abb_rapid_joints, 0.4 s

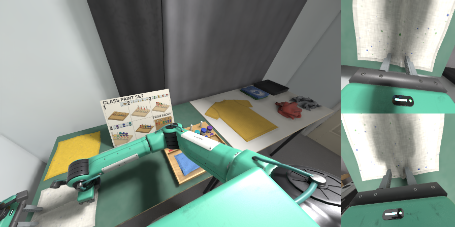R joints 63 -8 -92 87 -118 78 6, 406 243 15, 0 21 -98, 100 -1 0, 38. L joints 61 86 -90 114 -92 59 -65, 409 451 15, 0 -21 -98, -100 0 0, 38. Torso joints 685. Base. Camera 130 -31 644, 69 -29 -66, -39 -92 0
T_ROB_R: MoveAbsJ [62.8,-8.3,-91.8,86.6,-118.3,78.3,5.6], vmax, fine, tool0;
T_ROB_R: g_MoveTo 38.4;
T_ROB_L: MoveAbsJ [60.9,86.1,-89.7,113.8,-92.4,58.9,-65.0], vmax, fine, tool0;
T_ROB_L: g_MoveTo 38.2;
Set_torso [684.9];
Set_base [0.0,0.0,0.0];

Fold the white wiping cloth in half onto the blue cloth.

T_ROB_R: MoveAbsJ [62.6,-8.3,-92.0,86.2,-118.3,78.0,5.3], vmax, fine, tool0;
T_ROB_R: g_MoveTo 28.5;
T_ROB_L: MoveAbsJ [60.7,85.8,-89.8,113.5,-92.4,58.6,-65.2], vmax, fine, tool0;
T_ROB_L: g_MoveTo 35.4;
Set_torso [684.0];
Set_base [0.0,-0.1,0.0];
